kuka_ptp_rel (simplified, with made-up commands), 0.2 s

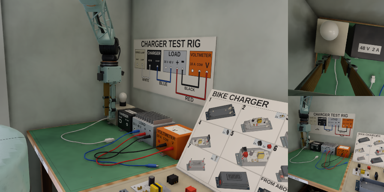R joints 39 69 56 0 54 51, 832 -654 72, 0 0 -100, -100 0 0, 47. Torso joints 230. Camera -359 -100 398, 83 -53 -18, -54 -84 2

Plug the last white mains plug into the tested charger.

PTP_REL {A1 0.42, A2 -3.31, A3 6.90, A4 0.05, A5 -3.51, A6 -0.98}
